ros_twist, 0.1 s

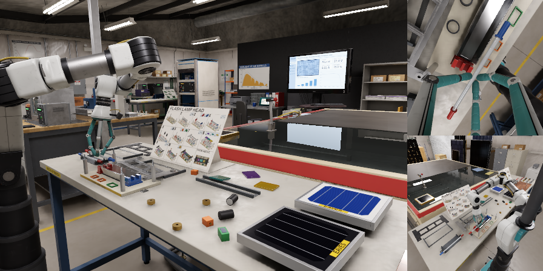R 317 3 97, -19 -3 -98, -97 -15 19, 9, tips 0 -14 199, 7 6 198, -8 6 198. Base. Camera -7 -1174 374, 59 79 -18, 80 -60 -2

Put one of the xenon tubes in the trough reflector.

twist: {linear: {x: 0.054, y: -0.182, z: -0.025}, angular: {x: 0.00, y: 0.00, z: 0.00}}
gripper: {position: 0.000}
thumb: {thumb_x: 0.000, thumb_y: 0.000, thumb_z: 0.000}
index: {index_x: 0.000, index_y: 0.000, index_z: 0.000}
middle: {middle_x: 0.000, middle_y: 0.000, middle_z: 0.000}
cmd_vel: {linear: {x: 0.000, y: 0.000}, angular: {z: 0.00}}
